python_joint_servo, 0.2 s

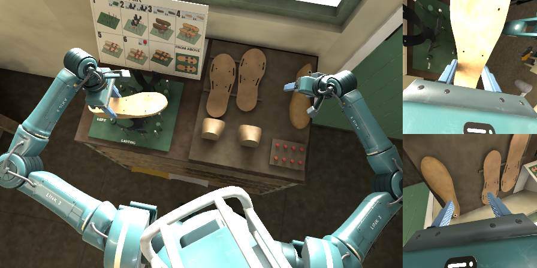R joints 80 40 -76 80 -94 74 -144, 596 -185 1014, 25 30 -92, -6 95 29, 78. L joints 97 74 -85 97 -74 104 -59, 403 391 1084, -13 -17 -98, -99 -8 15, 55. Torso joints 438. Base. Camera 137 66 1951, 25 5 -97, 19 -98 0
right.servo_j([1.404, 0.704, -1.328, 1.389, -1.635, 1.289, -2.509])
right.gripper.move(0.078)
left.servo_j([1.694, 1.300, -1.488, 1.692, -1.295, 1.817, -1.026])
left.gripper.move(0.055)
torso.move(0.438)
base.move(0.000, 0.000, 0.000)

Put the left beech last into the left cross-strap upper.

right.servo_j([1.434, 0.651, -1.379, 1.282, -1.705, 1.333, -2.546])
left.servo_j([1.689, 1.347, -1.486, 1.755, -1.422, 1.784, -1.128])
left.gripper.move(0.045)
